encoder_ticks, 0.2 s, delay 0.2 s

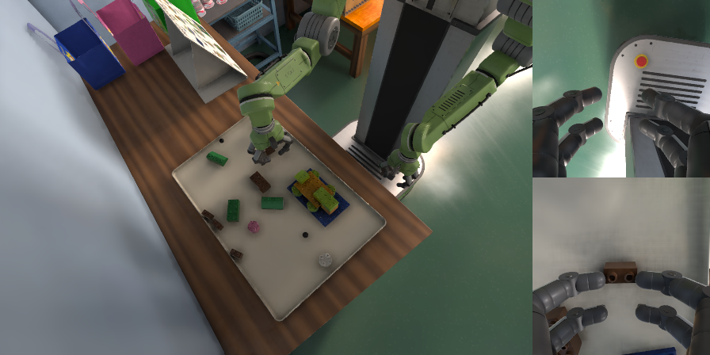R joints -18 -18 57 67 130 135 -22, 445 -76 780, -1 0 -100, -98 18 0, 26, tips 19 -21 130, 18 21 130, -18 21 130, -18 -22 130. L joints -7 -45 1 106 160 73 -98, 125 192 559, 0 0 -100, 11 -99 0, 40, tips 18 28 146, 18 -28 146, -18 -28 146, -18 28 146. Torso joints 664. Base. Camera 640 332 1516, -15 -43 -89, -77 62 -17
1839,1846,2693,2812,3523,3585,1801,26,19,-21,130,18,21,130,-18,21,130,-18,-22,130,1973,1537,2061,3255,3865,2883,938,40,18,28,146,18,-28,146,-18,-28,146,-18,28,146,664,0,0,2048

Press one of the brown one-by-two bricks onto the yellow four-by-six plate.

1839,1847,2684,2815,3531,3575,1808,25,19,-20,130,18,21,131,-18,14,130,-18,-15,130,1973,1537,2061,3255,3865,2883,938,40,18,28,146,18,-28,146,-18,-28,146,-18,28,146,664,0,0,2048
